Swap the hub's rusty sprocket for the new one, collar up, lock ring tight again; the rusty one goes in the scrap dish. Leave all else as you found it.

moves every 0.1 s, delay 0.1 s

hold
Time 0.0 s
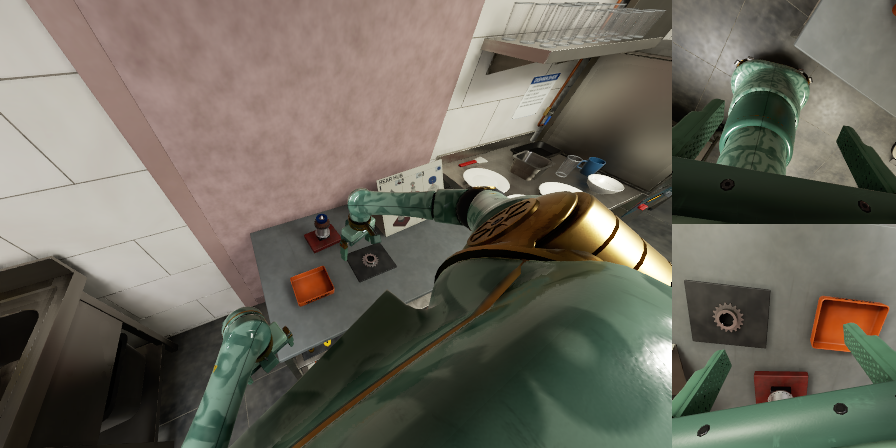C547 R519661371500600500428500431110e575578334 L459665286500600501572499569110e449614213

Le496499501
Le490498502
hold
hold
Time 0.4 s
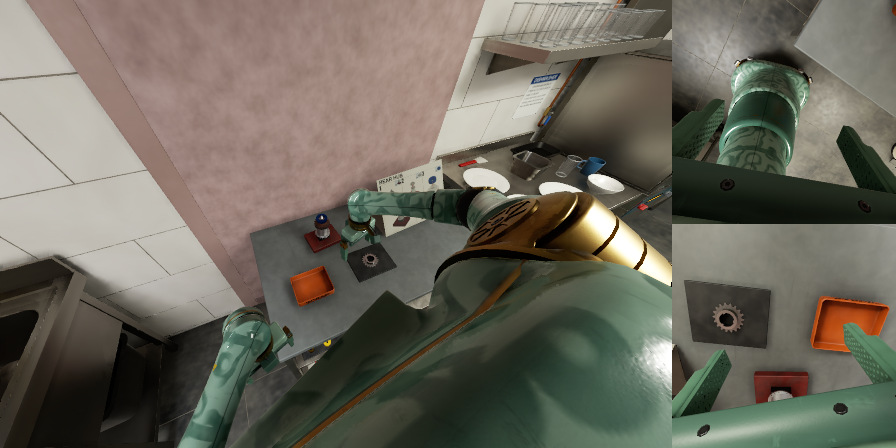C547 R519661371500600500428500431110e575578334 L459665286500600501572499569110e447614214

R500499499
hold
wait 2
B500499501
B499495508
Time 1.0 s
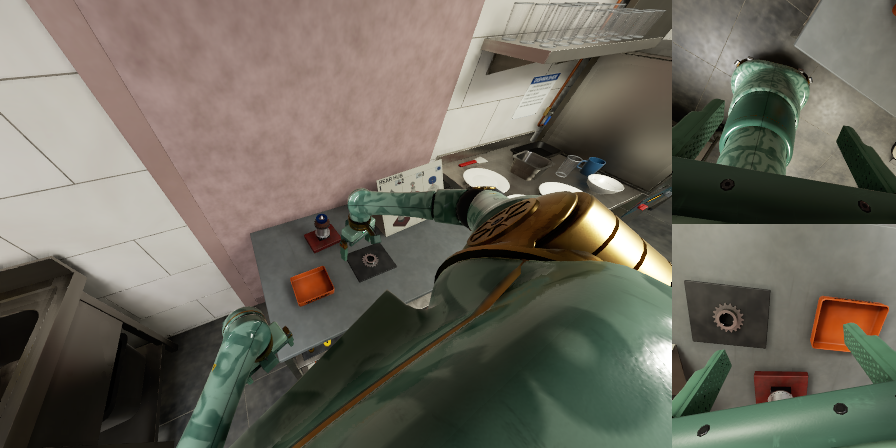C547 R519661371500600500427500431110e575578334 L459665286500600501572499569110e446614214

B498489518
B497482529
B496475540
B496470548
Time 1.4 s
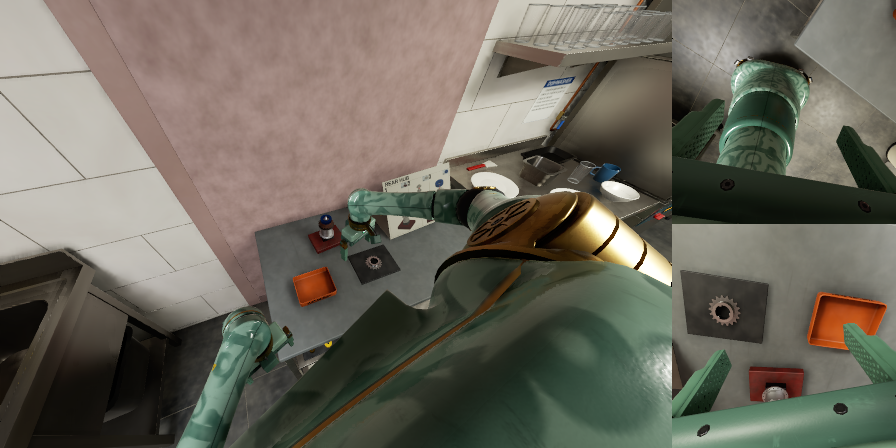C547 R519661371500600500427500431110e576578335 L460665286500600501572499569110e447614214

B495466554
B495463558
B495463559
B495463559
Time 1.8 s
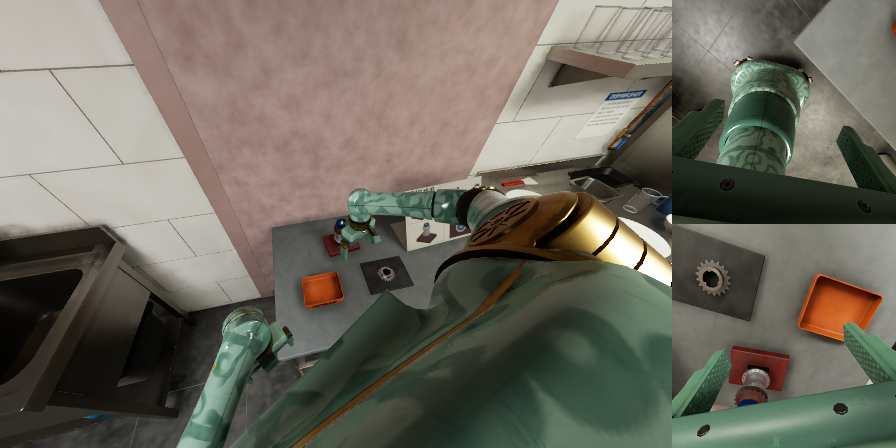C547 R519661371500600500428500431110e575578337 L459665286500600501572499569110e448614214

B495466555
B496469549
B496474542
B497480532
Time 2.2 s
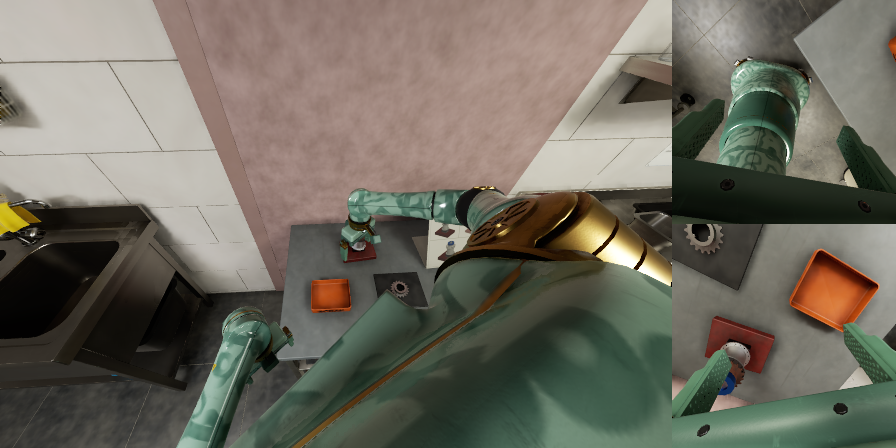C547 R519661371500600500428500431110e574578336 L459665286500600501572499569110e447614213

B498487521
B499494510
hold
hold
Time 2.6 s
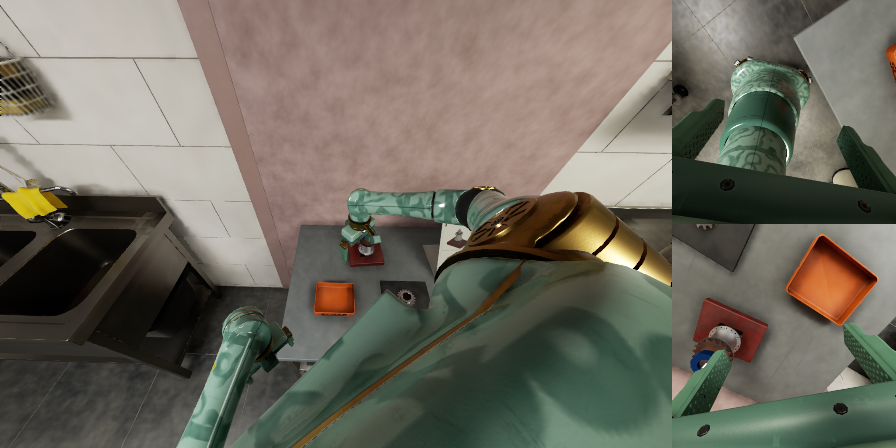C547 R519661370500600500428500431110e575578334 L459665285500600501572500569110e446613213

hold
hold
hold
L500501500
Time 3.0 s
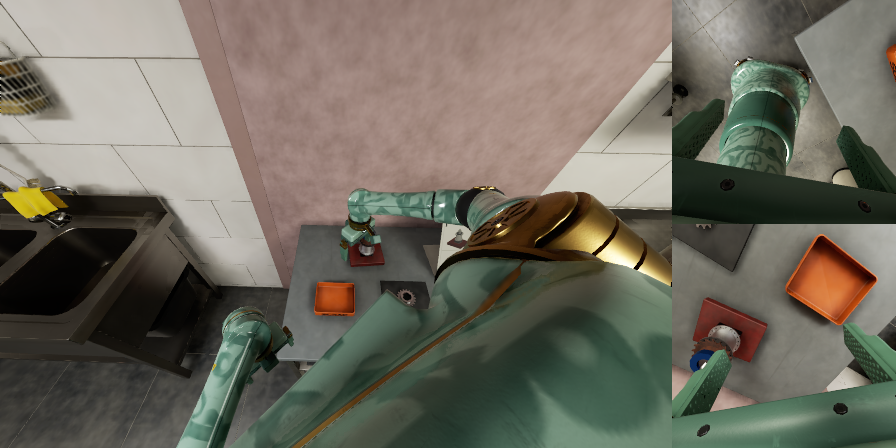C547 R519661371500600500428500431110e575578334 L459665286500600501572499569110e446614214

L500502499
Re502502501 L500504499e500506500
R500499500e503504502 L500507499e500509500
Re504505502 L500509500e500511500
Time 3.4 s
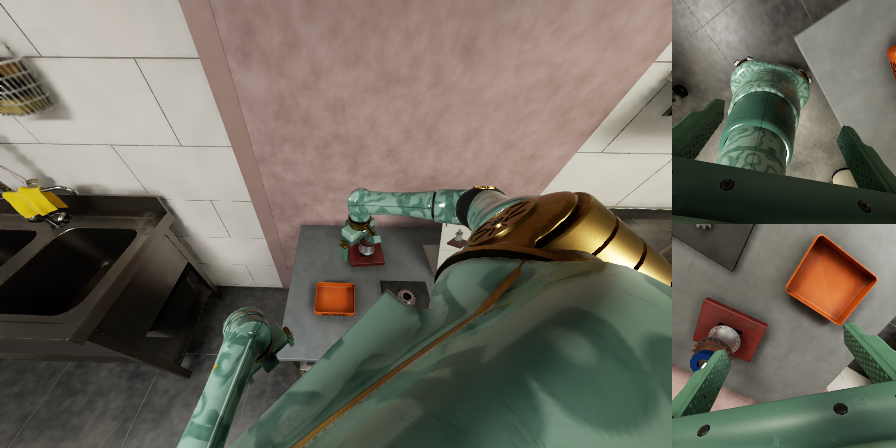C547 R519660371500600500427500431110e576578335 L460666286500600501572499569110e446614214

Re504504502 L500510500e500511500
Re504505502 L500512500e500513500
R500499499e504506502 L500514500e500514500
Re505508503 L500516500e500516500
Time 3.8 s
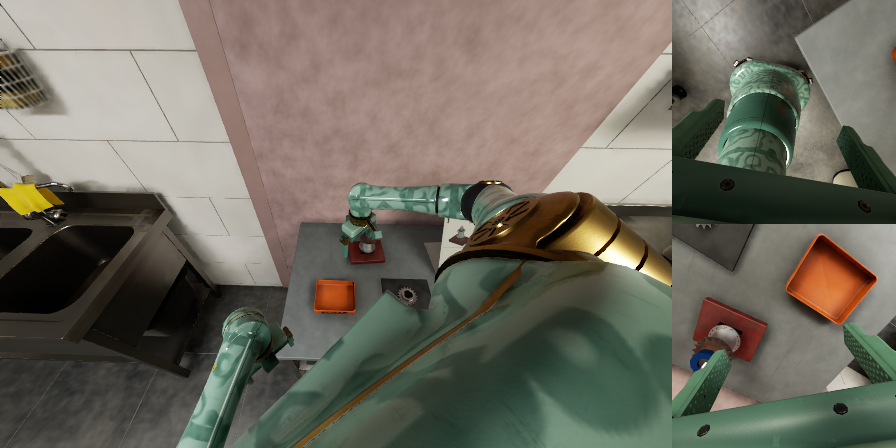C547 R519655371500600500427500431110e577575335 L460666285500600501572499569110e446614214

R500499500e505508503 L500517500e500518500
Re505509503 L500518500e500520500
Re505509503 L500519499e500521500
Re504510503 L500520499e500521500
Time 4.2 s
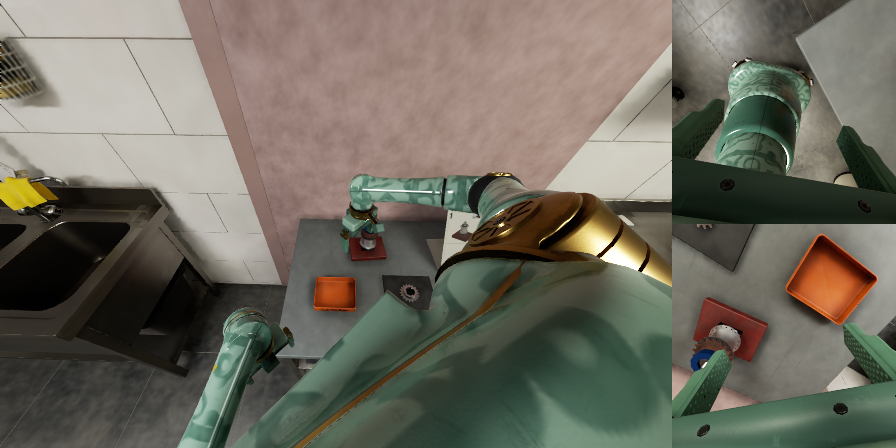C547 R519648370500600501427500431110e580572336 L460666285500600501572499569110e446615213

Re504509503 L500521500e500521500
Re504509503 L500522500e500521500
Re504510503 L500522500e499521500
Re504510503 L500522499e499521500
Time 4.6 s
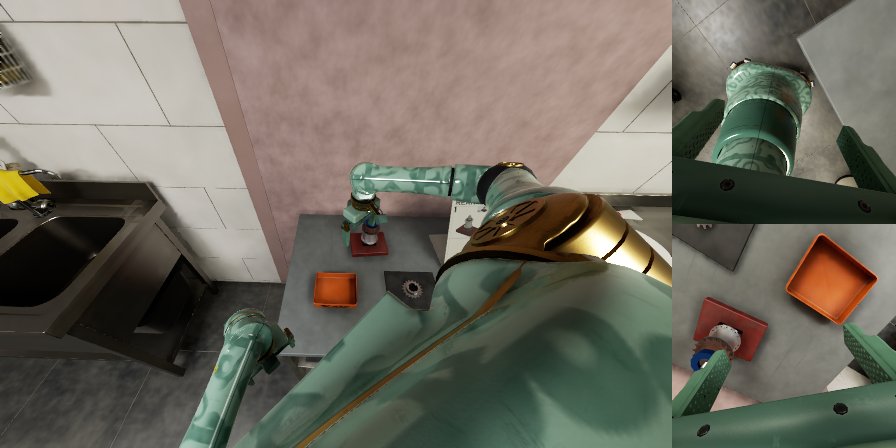C547 R520638370500600500427500431110e582566337 L460666285500600501572499569110e447614213

Re503510503 L500522499e499521500
Re503510502 L500522500e500521500
Re503511502 L500522500e500521500
Re502511502 L500521500e499521500
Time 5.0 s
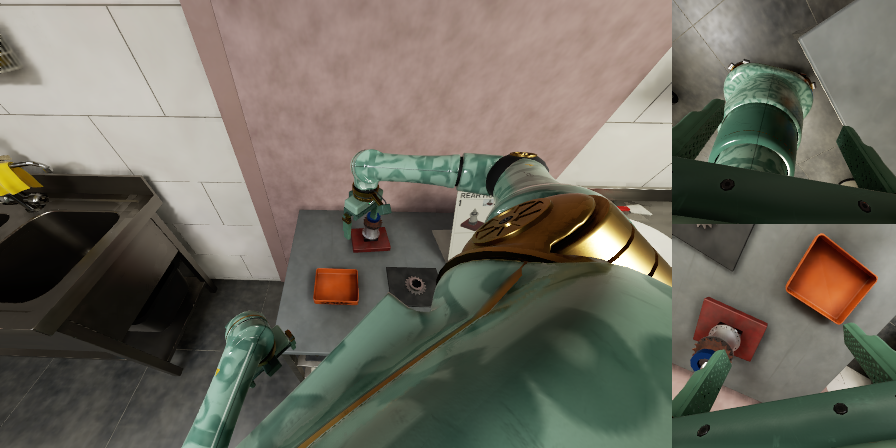C547 R520629369500600500428500431110e584561337 L461667284500600501572499569110e447614212

Re502510502 L500520499e499521500
R500500500e502510502 L500519500e500521500
Re502511502 L500518500e500521500
Re502511502 L500516500e500521500
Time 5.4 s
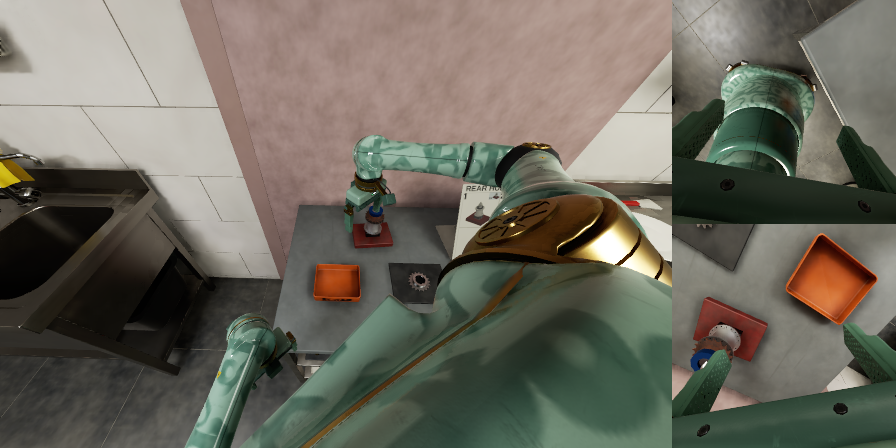C547 R521621368500600501428500431110e586558337 L462667283500600501572499569110e448615211

R500500500e502511502 L500515499e501521500
Re501510502 L500513499e501519500
Re501508501 L500511500e500514501
Re500506501 L501510500e500510501
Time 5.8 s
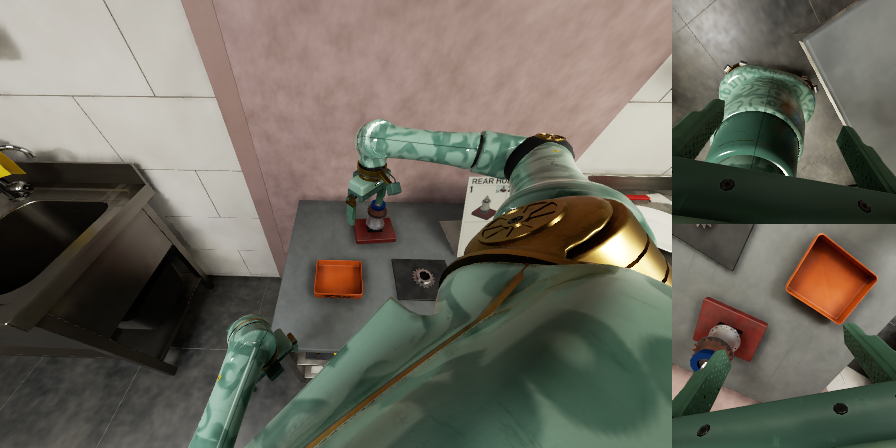C547 R522612367500600500427500431110e588553337 L463665282500600501572499569110e449615210

R500501499e500505501 L501508500e500508501
Re500504501 L500506500e500506500
L500503500e499504500
Le499502500
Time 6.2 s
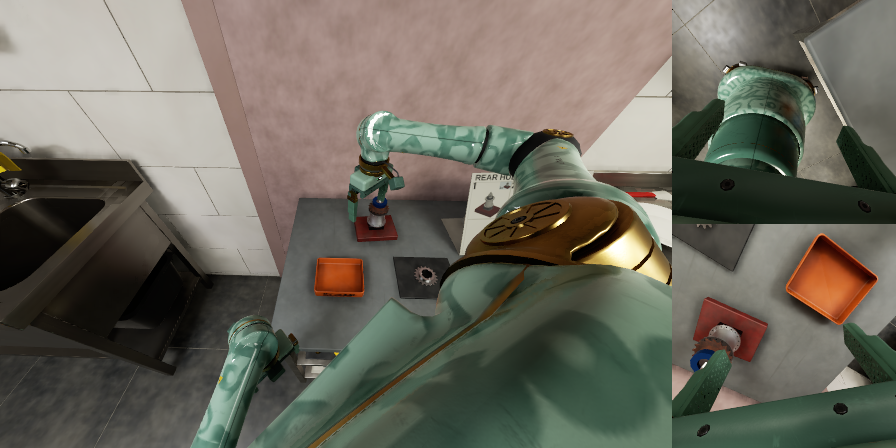C547 R523608366500600500427500431110e589551337 L463665281500600501572499569110e450615210

hold
hold
R504502508500505500500
R508504517500513500500
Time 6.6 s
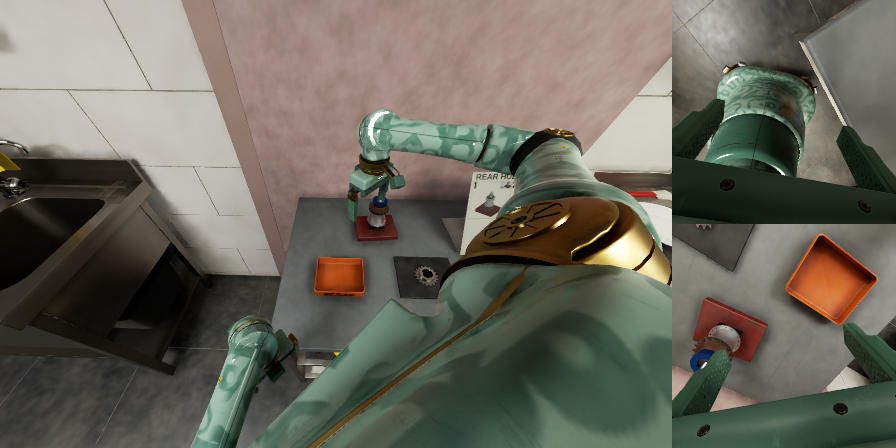C547 R523608366500600500427500431110e589551337 L464665281500600501572499569110e450615210

R513506528500526500500
R516508536500539500500
R516508535500547500500
R514506531501550500500
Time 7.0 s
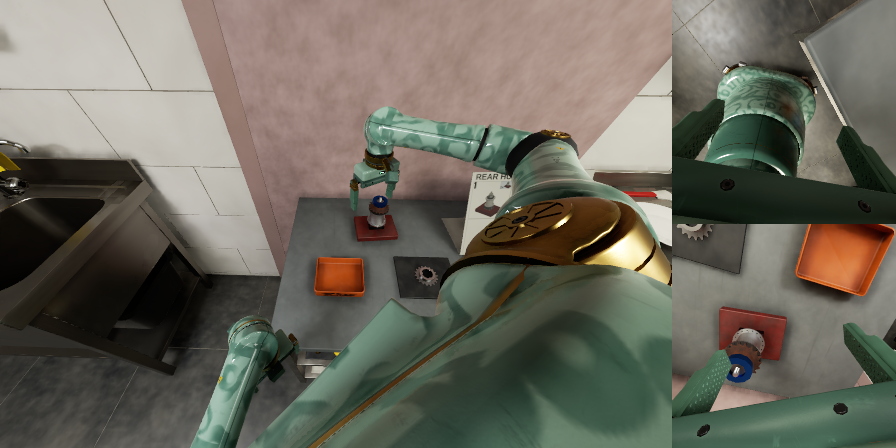C547 R528610378500600500407500462110e588552337 L464665281500600501572499569110e450615210

R513506529501550499500
R512506528501550499500
R513509530501551500500
R514513532501550500500
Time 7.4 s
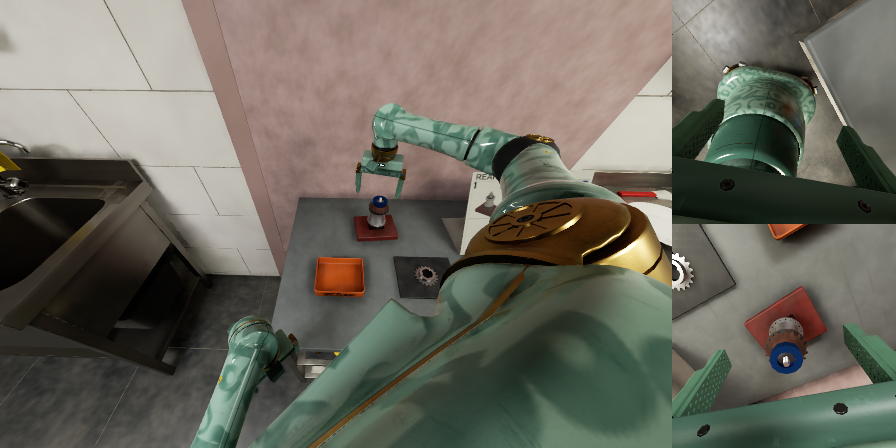C547 R534613391500600499406500535110e584555339 L464665281500600501572499569110e450615210

R513520529501542500500
R511525523501532500500
R506523514501519499500
R502518505501507499500
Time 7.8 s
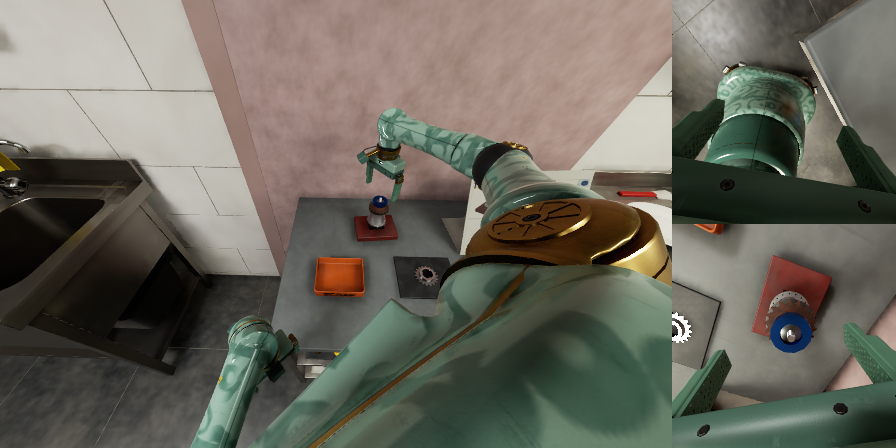C547 R539621403500600499445500584110e577560341 L464665281500600501572499569110e450615209

R500509501
hold
R500500500
hold
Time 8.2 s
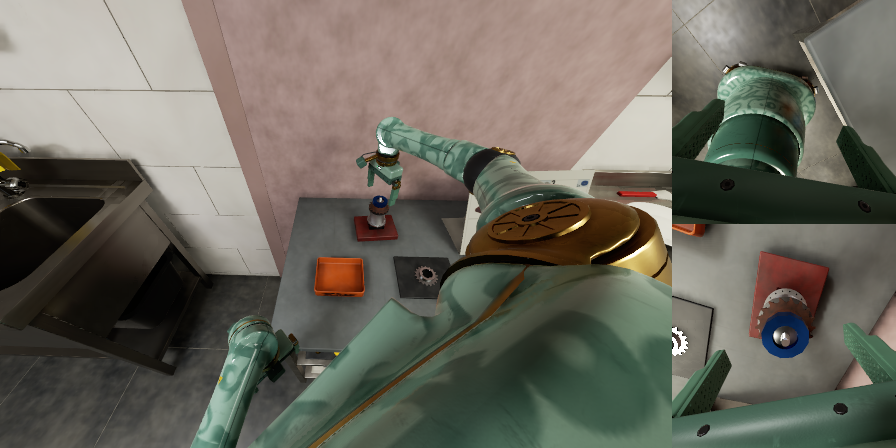C547 R540626404500600500451500587110e575562342 L464665281500600501572499569110e450615210

R501500500500501500464
R502504501500506500500
R504510502500510500500
R503517501500512500500
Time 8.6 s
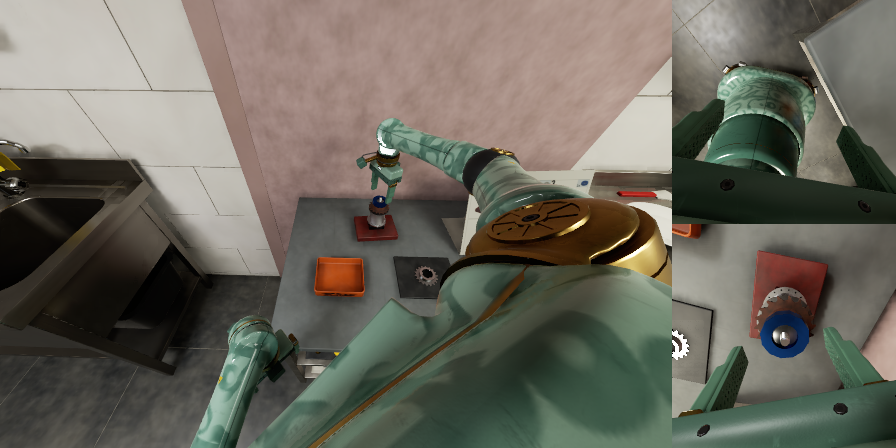C547 R540628405500600500456500590074e575562342 L464665281500600501572499569110e450615210

R502521500501512500500
R500519500501507500500
R500513499
R500506499
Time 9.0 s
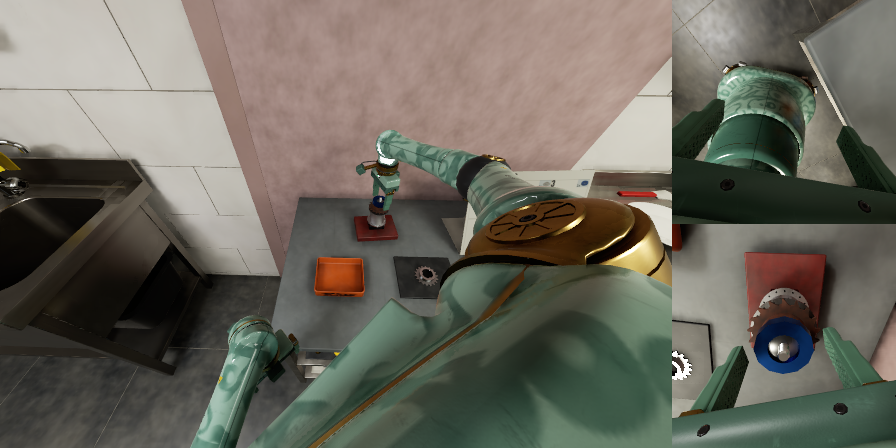C547 R541636405500600500468500595074e573566341 L464665281500600501572499569110e450615210

hold
hold
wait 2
R500499500500500500460
R500499500500500500460
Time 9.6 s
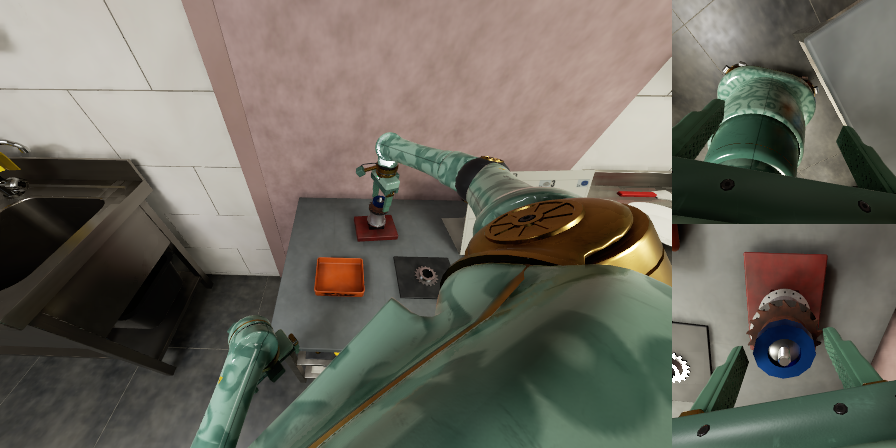C547 R541637405500600500468500595074e572566341 L464665281500600501572499569110e450615210

R500500500500500500460
R500500499500500500490
R500500499500496500490
R500500499500477500490 L500500500
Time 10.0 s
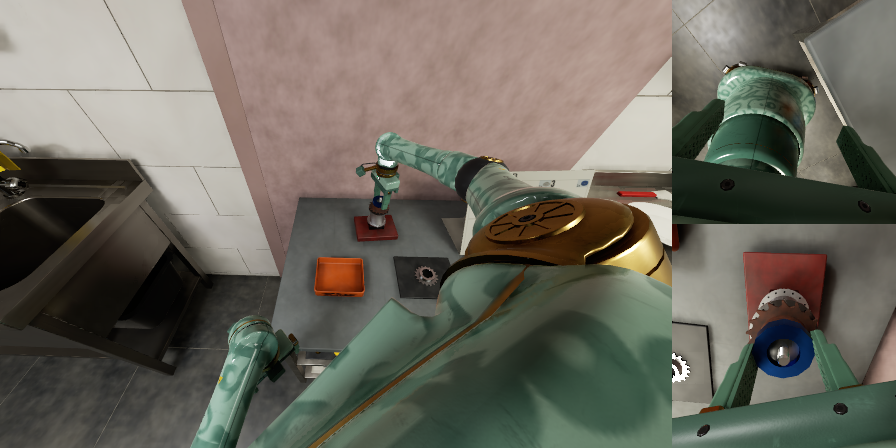C547 R541637405500600500468500595051e572566341 L464665281500600501572499569110e450615210

R500500499500456500500
R500500499500446500500
R500500499499444500500
R500500499499444500500
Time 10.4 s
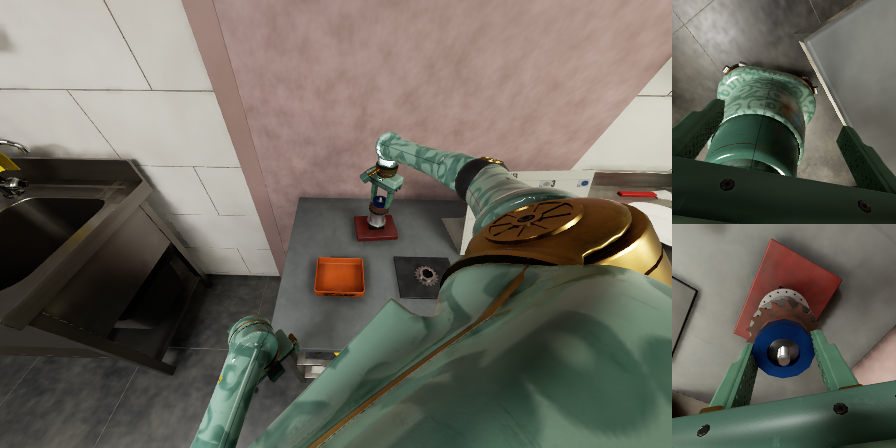C547 R541637405500600501431500572051e572567341 L464665281500600501572499569110e450615210

R500500499499444500500
R501500499499444500500
R501500499499444500500
R501500499499444500500
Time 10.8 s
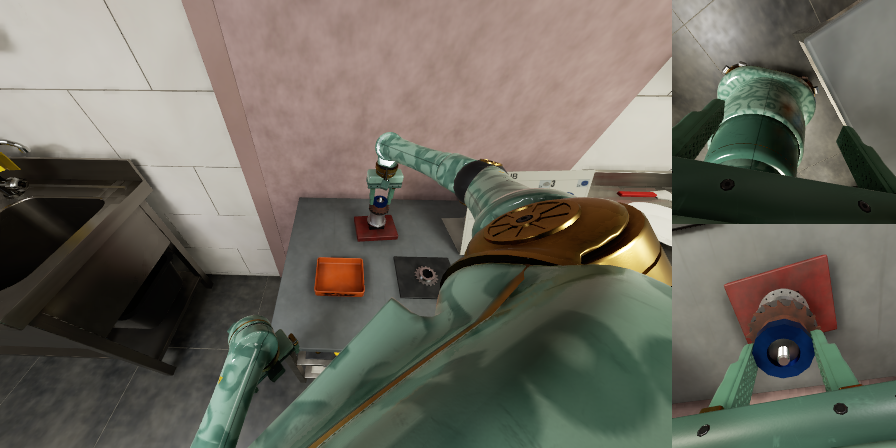C547 R541637405500600501400500497051e572568341 L464665281500600501572499569110e450615210

R501500499500445500500
R501500500500445500500
R501500500500444500500
R501499500500444500500
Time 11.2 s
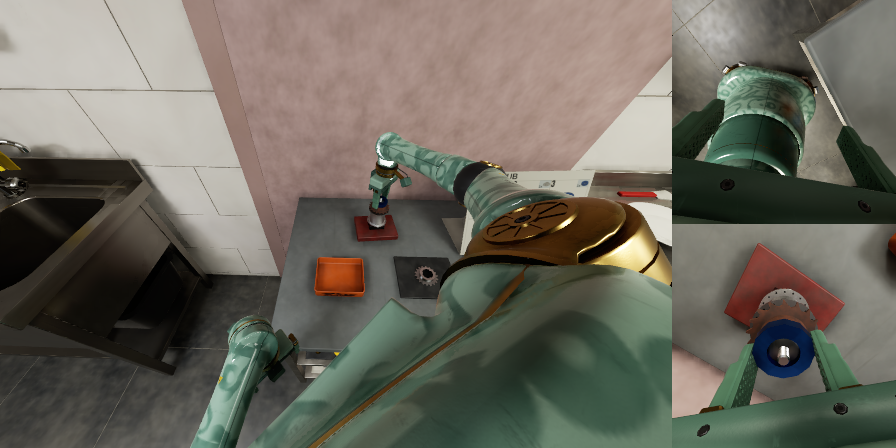C547 R541637405500600501444500417051e572569341 L464665281500600501572499569110e450615210

R501499500500445500500
R501499501500444500500
R501499501500444500500
R501500500500445500500
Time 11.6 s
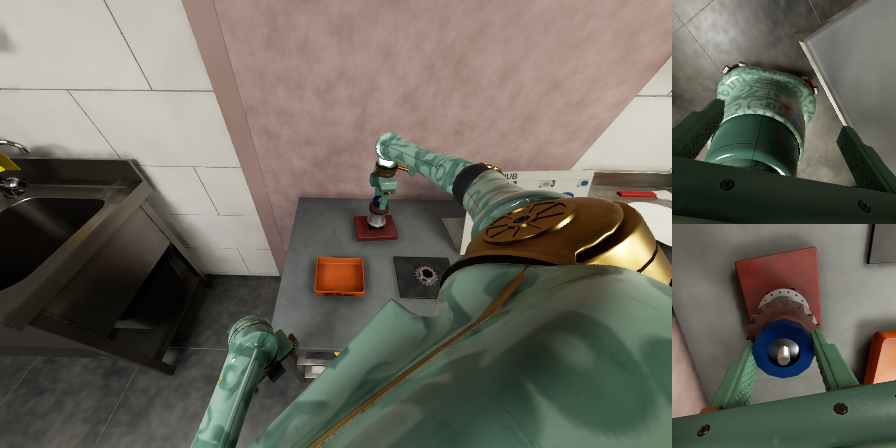C547 R541637405499600500514500401051e572569340 L464665281500600501572499569110e450615210

R501500500500445500500 L500500500
R501500501500444500500
R500499501500444500500
R500499500500444500500
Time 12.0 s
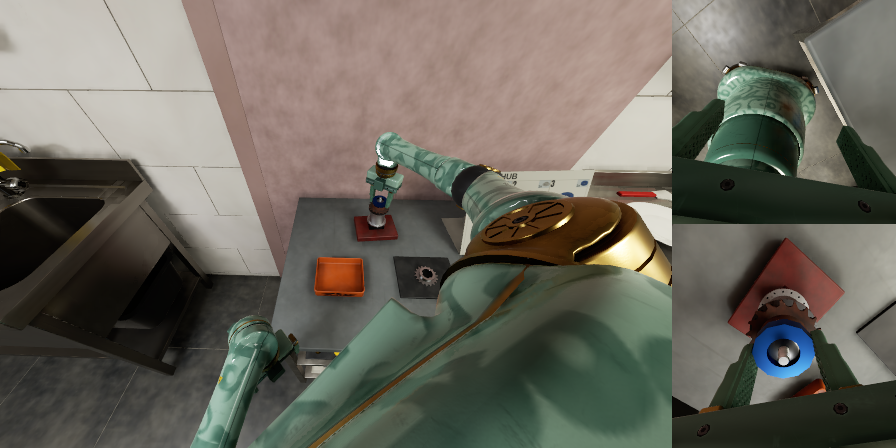C547 R541637405499600500583500444051e571570340 L464665281500600501572499569110e450615210

R500499500500444500500
R500499501500444500500
R499499501500448500500
R499499500500468500500
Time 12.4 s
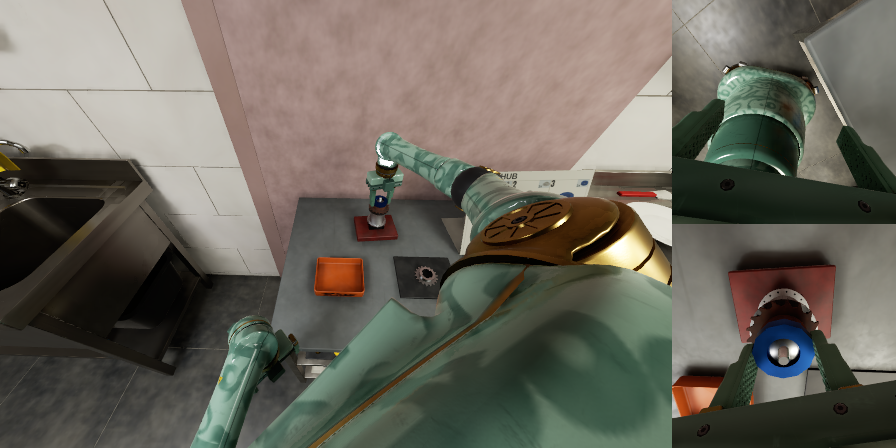C547 R541637405500600500594500534051e571571340 L464665281500600501572499569110e450615210

R499499500500488500500
hold
hold
R498500500500501500512
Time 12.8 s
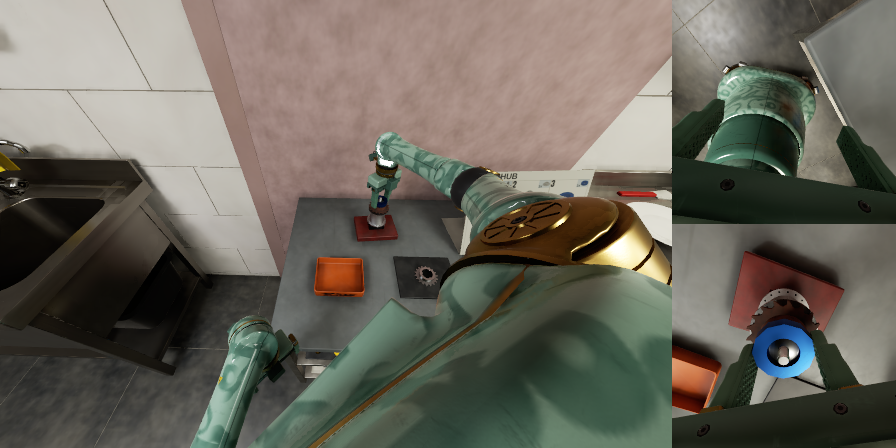C547 R541637405500600500580500560051e571571340 L464665281500600501572499569110e449615210

hold
hold
R501499500500500500500
R501499500500504500500
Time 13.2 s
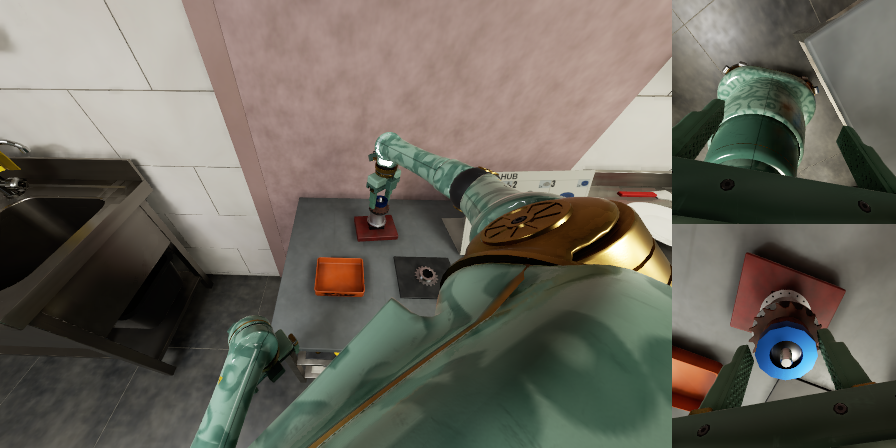C547 R541637405500600500580500560063e571571340 L464665281500600501572499569110e450615210

R500499500500524500500
R500499500500546500500
R500499500500556500500
R500499499500558500500
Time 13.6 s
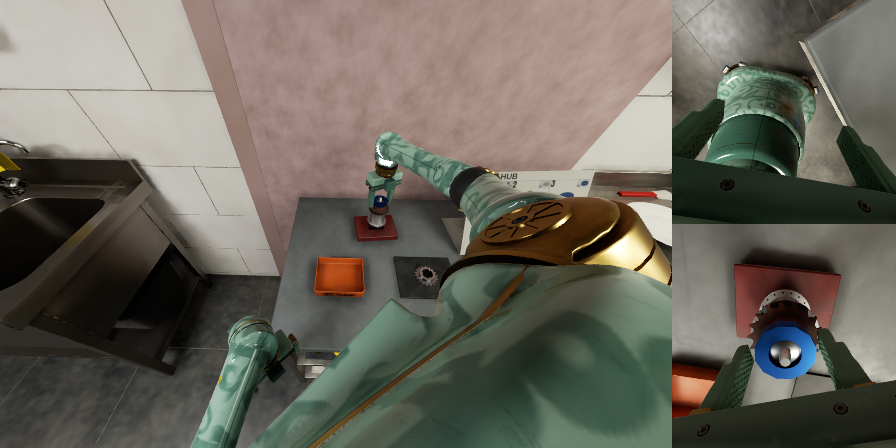C547 R541637405500600500596500528063e571571340 L464665281500600501572499569110e450615210

R500500499500558500500
R500500500500558499500
R500499500500557499500
R500499500500558500500
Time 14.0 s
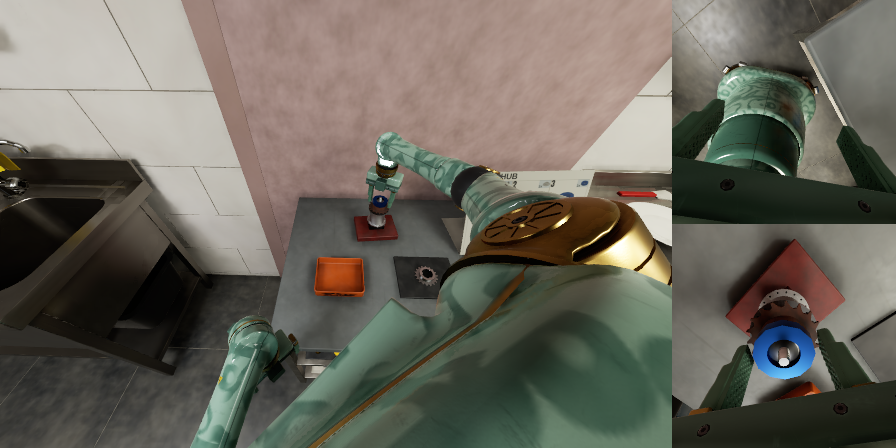C547 R541637405499600500589500454063e571570340 L464665281500600501572499569110e450615210

R500500499500558500500
R500500499500558500500
R500499500500558500500
R500499500500558500500
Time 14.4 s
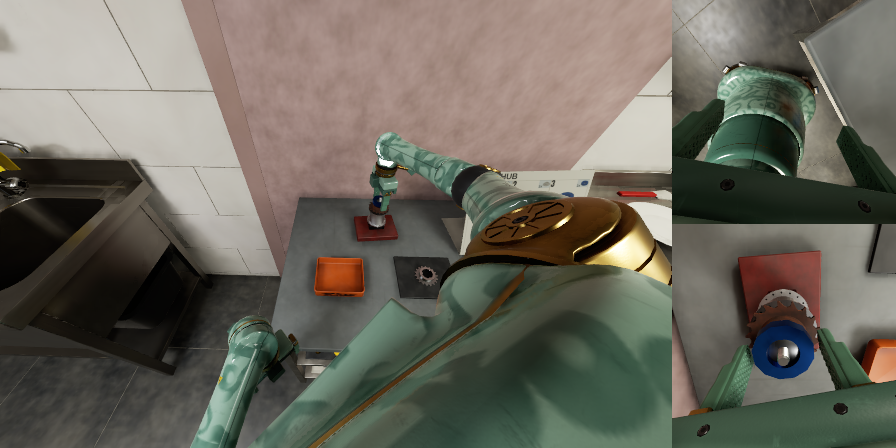C547 R541637405500600500512500401063e571570340 L464665281500600501572499569110e450615210

R500499500500558499500
R500499499500558499500
R500500499500558500500
R501500500500558500500
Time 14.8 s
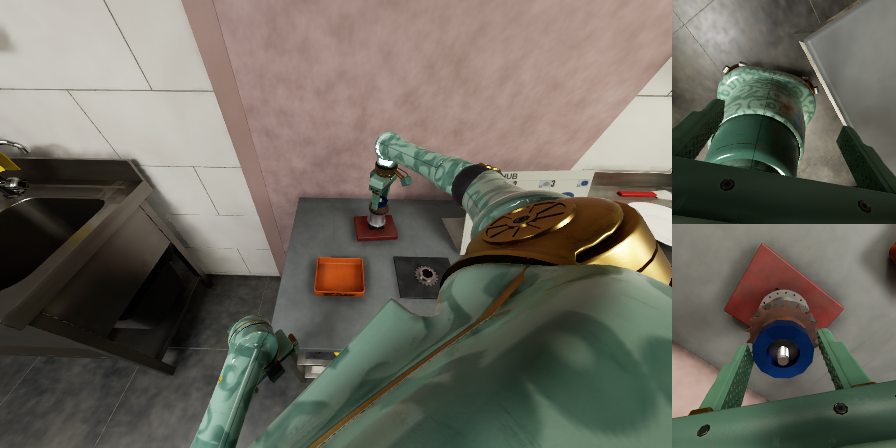C547 R541637405500600500431501427063e571569340 L464665281500600501572499569110e450615210

R501499500500559500500
R500499499500558500500
R500499500500558500500
R500499500500558500500
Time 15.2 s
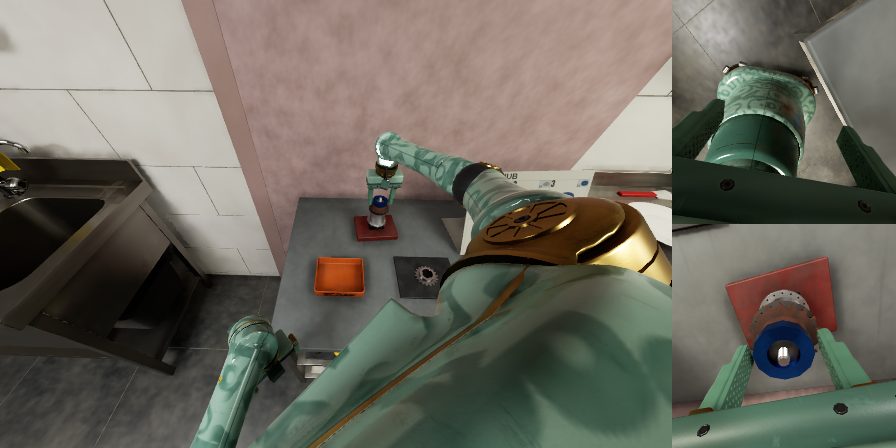C547 R541637405500600500400500506063e572569341 L464665281500600501572499569110e450615210

R500500499500557500500e501495501
R500500499501558500500
R500499500501559500500
R500499500500554500500
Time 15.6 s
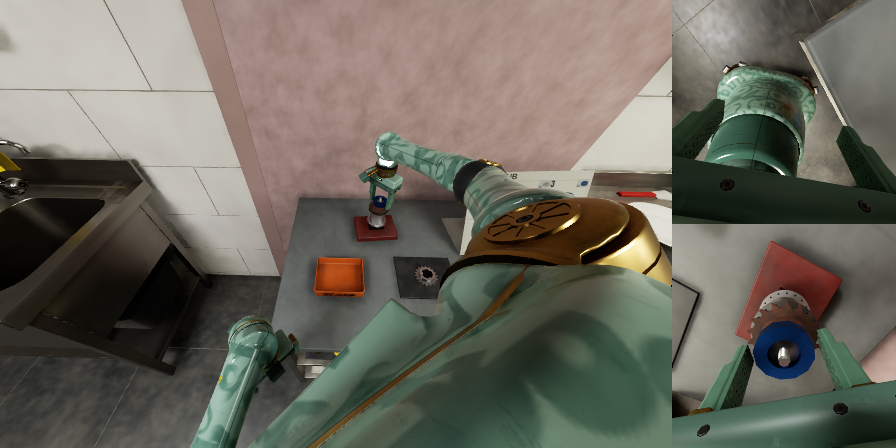C547 R541637405500600500441500581063e572568341 L464665281500600501572499569110e449615210

R500499500500533500500
R500500499500511500500
hold
R500499500500500500500
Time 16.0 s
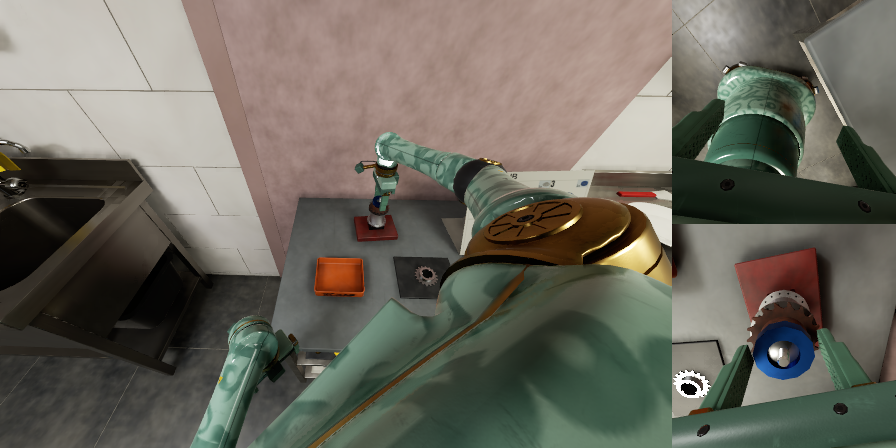C547 R541637405500600500488500599063e572567341 L464665281500600501572499569110e449615210

hold
R500499500500500500460
R500500499500500500460
R500500499500500500460
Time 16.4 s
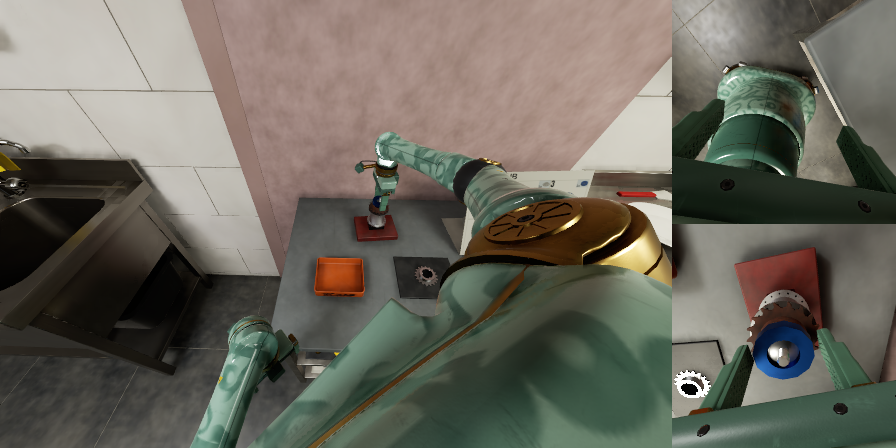C547 R541637405500600500489500599063e572567341 L464665281500600501572499569110e449615210

R500500500500500500490
R500500500500496500490
R500500500500477500490
R500500500500457500500
